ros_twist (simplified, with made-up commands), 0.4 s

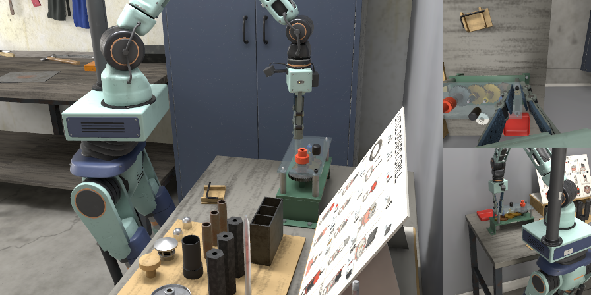R 492 64 158, -1 0 -100, -10 100 0, 18. Base. Camera 490 -1288 672, -15 91 -38, 99 14 -5

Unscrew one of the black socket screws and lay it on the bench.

twist: {linear: {x: 0.000, y: 0.000, z: 0.000}, angular: {x: 0.00, y: 0.00, z: 0.00}}
gripper: {position: 0.000}
cmd_vel: {linear: {x: 0.000, y: 0.000}, angular: {z: 0.000}}
